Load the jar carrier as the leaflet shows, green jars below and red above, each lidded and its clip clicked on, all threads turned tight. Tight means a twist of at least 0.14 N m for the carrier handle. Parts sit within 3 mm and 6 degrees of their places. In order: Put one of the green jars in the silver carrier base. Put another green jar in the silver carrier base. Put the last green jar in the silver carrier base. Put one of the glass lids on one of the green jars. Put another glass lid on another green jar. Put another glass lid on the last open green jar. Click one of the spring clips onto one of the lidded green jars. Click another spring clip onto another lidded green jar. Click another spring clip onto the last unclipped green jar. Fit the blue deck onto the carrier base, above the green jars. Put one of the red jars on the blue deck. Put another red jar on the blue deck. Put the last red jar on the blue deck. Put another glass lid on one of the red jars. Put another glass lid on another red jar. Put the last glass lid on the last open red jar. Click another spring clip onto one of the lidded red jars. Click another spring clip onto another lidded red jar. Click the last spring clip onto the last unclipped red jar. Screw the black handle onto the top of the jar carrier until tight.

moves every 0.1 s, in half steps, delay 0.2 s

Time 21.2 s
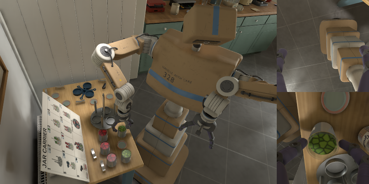C544 R499723397500600500406500466051t500466646i500534647e470620429 L582670356500600500418500557126t500575646i500426647e632584341

Rt500503499i500495499
Rt500510498i500485497
Rt500517496i500477493
Rt500518495i500475492
R499484504t500518495i500474492
R495460507
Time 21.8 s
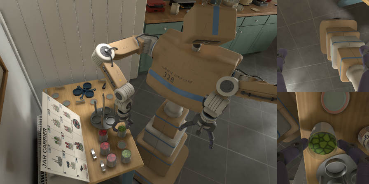C544 R498723397500600500406500466048t500468646i500532647e470620429 L582670356500600500418500557126t500575646i500426647e632584341

R484442520500502500500
R469434539500506500500
R454440555500510500500e462454566
R444456565500514500500e460466576
